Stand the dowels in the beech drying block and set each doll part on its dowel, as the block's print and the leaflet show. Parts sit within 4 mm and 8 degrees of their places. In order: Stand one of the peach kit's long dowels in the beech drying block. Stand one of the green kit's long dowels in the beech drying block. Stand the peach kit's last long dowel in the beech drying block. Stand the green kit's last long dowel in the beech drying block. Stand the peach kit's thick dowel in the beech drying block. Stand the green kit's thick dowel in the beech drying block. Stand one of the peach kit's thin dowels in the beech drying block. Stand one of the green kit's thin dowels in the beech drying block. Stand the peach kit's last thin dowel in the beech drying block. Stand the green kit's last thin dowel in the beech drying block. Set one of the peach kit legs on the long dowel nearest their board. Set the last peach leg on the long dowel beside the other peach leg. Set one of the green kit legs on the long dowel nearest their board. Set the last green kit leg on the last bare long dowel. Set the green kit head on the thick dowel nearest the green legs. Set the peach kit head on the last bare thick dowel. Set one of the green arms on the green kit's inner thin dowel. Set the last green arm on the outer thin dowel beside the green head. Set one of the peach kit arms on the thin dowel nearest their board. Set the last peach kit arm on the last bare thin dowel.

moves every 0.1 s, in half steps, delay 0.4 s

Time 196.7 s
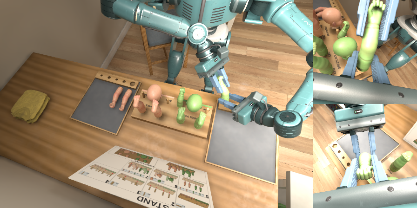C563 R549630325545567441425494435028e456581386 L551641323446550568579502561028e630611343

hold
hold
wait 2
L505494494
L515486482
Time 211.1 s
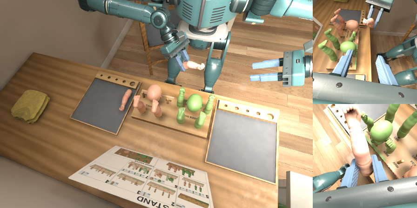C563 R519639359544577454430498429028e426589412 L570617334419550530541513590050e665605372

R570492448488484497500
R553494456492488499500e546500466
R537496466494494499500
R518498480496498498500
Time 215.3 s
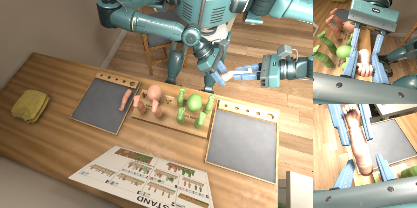C563 R554634338561566457455484412046e450590387 L559624338419550530542513590027e662607368

R462486511520530496500
R464492508520532496500
R464492506519534493500
R464494506519534493500e488480521
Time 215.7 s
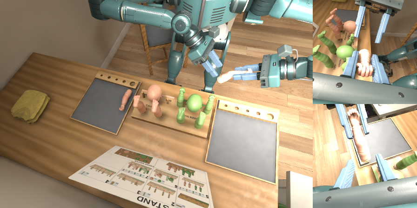C563 R546626343560566456452486413046e442586395 L559624338419550530542513590027e662607368

R464496506519532493500
R464498506519532493500
R466498507519532493500
R466498507517534492500
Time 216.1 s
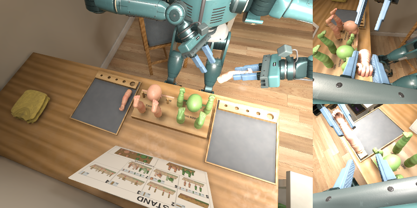C563 R536623346552570452431501427046e438583400 L559624338419550530542513590027e662607368

R466498507517534492500
R465500504517534492500
R465502504517534492500
R464502506515534491500
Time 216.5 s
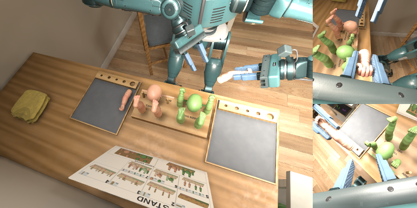C563 R529622347545574450418513445046e436580404 L559624338419550530542513590027e662607368

R466500507515534491500e491490520
R467502505515532491500e494488519
R465502504515534491500e493492516
R464502506515534491500
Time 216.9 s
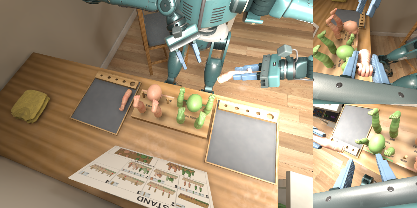C563 R521622349536578449407525473046e433579407 L559624338419550530542513590027e662607368

R466502507513534491500
R467504505513536491500
R467504505513534491500
R467504505513534491500
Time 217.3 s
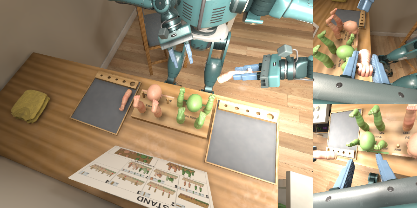C563 R514622350528581449406533500046e431577412 L559623338419550530542513590027e662607368

R466502507512534492500
R466502507512534492500
R467504505511536490500
R467506505511536490500e494496517
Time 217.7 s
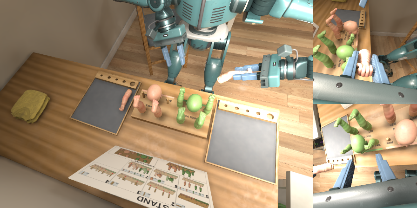C563 R506623351522585451412539528046e429577415 L559624338419550530542513590027e662606368

R466506507512534492500 L497498507500498500500
R466504507510534492500 L489494519501492498500
R466504507511536490500 L479494528504484495500
R466504507511536490500 L469494534505480494500
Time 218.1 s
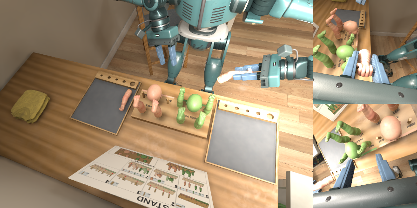C563 R500623352516587454424541550046e427577418 L559624338419550530542513590027e662606368

R467506505510536492500 L461494537506474492500
R467506505510534492500 L452494538507468490500
R469504506509534491500 L445496534509466489500e483478479
R466506507509536491500 L442498531509464489500e476470470
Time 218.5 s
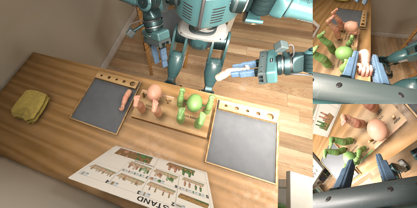C563 R492625354510590458446540574046e426577421 L557623341418551526536512593027e663606369

R466506507510536492500 L442498526509464489500e463464459
R466506507510536492500 L440500521509464489500e446456449
R474504504507528494500 L455500513506472492500
L477500507503484497500
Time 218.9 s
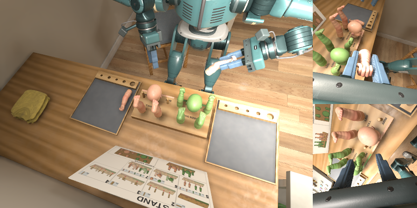C563 R485626355506593463471537588046e424578424 L547622349418556510515505599027e662604368

hold
R502500501500500500500
R500500500
R493500501501508498500 L486500502502492496500
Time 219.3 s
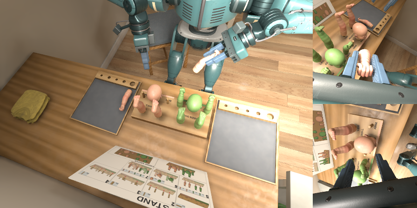C563 R478627357504595468496532595046e423579427 L535622354422562493491499600027e653595359

R480504504505522494500 L464502508506478492500
R469506506509532491500 L444506512508468488500
R464508506509536491500e496500514 L435506512507464490500
R466506507508536493500 L437506509507462490500
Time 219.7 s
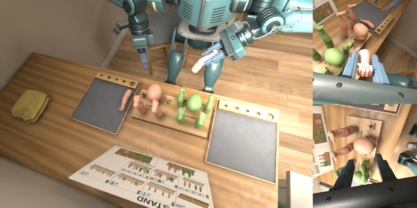C563 R478627357503595468498532595046e423579427 L534622354422562492489498599027e652595358

R466506507510538493500 L438508507509462489500
R464506506510538492500 L434512505509464489500
R466508507508536493500 L433514503509464491500e374460493
R466508507508536493500 L435516503507464490500e378464504
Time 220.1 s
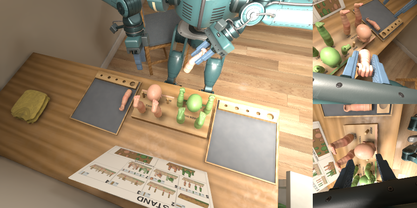C563 R472628358503596472519527594046e422580429 L523623356429568480468495595027e635585349

R466506507508536493500 L434516501508464488500e379474511
R466506507508536493500 L429520497509464489500e383486517
R466508507508536493500 L428524494509464491500
R466508507510536493500 L425528492507464490500
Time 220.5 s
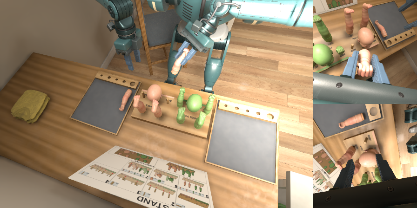C563 R465630359501598478546518587046e421581432 L509625357443575467443493582027e608575344

R464508506510536493500 L420534488508464488500
R464508506508536493500 L420542483509466491500
R464508506508538493500 L420548477508468493500
R464508506510538493500 L427548476505474494500
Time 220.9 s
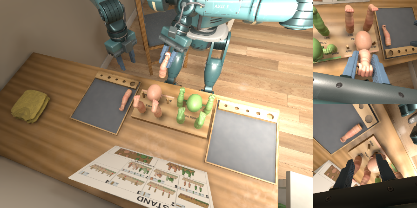C563 R458631361502599483566511574046e419583435 L496629357458581459425494565027e583572347

R466508507510536493500e499500508 L443544476502484495500
R466508507509536495500 L464536484502492496500
R464506506509536495500 L484530491
R464508508510536493500 L497520497e497504501
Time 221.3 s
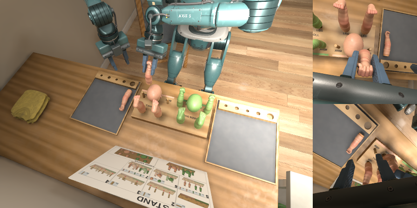C563 R450633362504599489587502550046e418585437 L476638354478587455408498540027e559579355

R462510507510536493500
R463510505509536495500 L500502500500500500500
R463510505509536495500
R462508507510536493500
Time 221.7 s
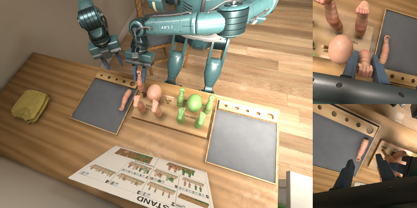C563 R442635364507600495597495525046e418586438 L468646350485588455405500532027e549586359

R462508507510536493500
R462510507509536495500
R460510506511536496500
R460510506511536494500
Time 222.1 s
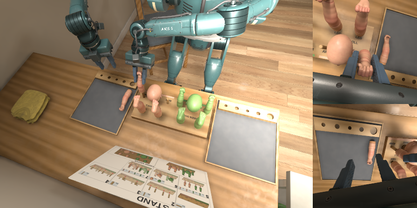C563 R435637365510599499599490500046e417587439 L468648350485588455405500532027e549586360

R460510506511536494500e501498498
R457512507511536496500
R455510506511536496500
R455512508511536494500 L500500500
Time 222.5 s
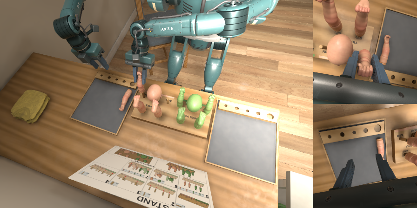C563 R425639367516599503594486469046e417589439 L468648350485588455405500532027e549586360

R453514507511536494500
R451514506511534494500
R448514507511534494500
R450514508511534496500
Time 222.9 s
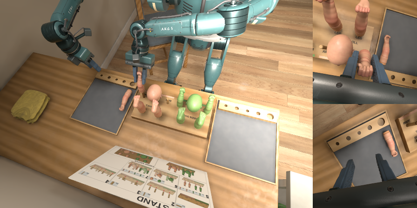C563 R416641368522597506581486443046e417589438 L468648350485588455405500532027e549586359

R452514509511530496500
R457510507508524497500
R465508504505518498500
R477506503504512500500
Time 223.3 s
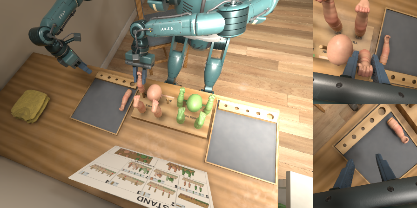C563 R407644370528596508565488425046e417591435 L468648350485588455405500532027e549586359

R490504502
hold
R500500500500500500500
hold
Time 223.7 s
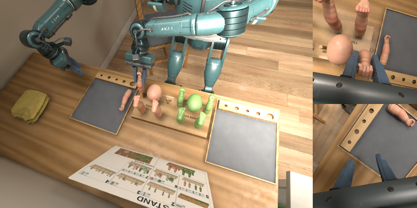C563 R396647371533594508546492411046e418593430 L468648350485588455405500532027e549586359

hold
L500502500
L500506500
L500510500
L500512500
